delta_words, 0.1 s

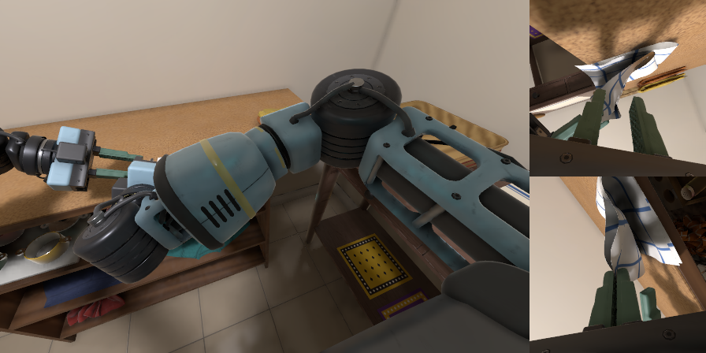R -224 278 298, -30 30 90, -27 88 -38, 2. L -280 285 317, 81 48 33, -8 -48 88, 28. Base. Head -19 45. Camera 1191, 0 70 71, 100 0 0

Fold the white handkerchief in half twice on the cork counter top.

R right 0 close 2 L right 15 down 8 away 7 tipaway 0 B500500500 E501500
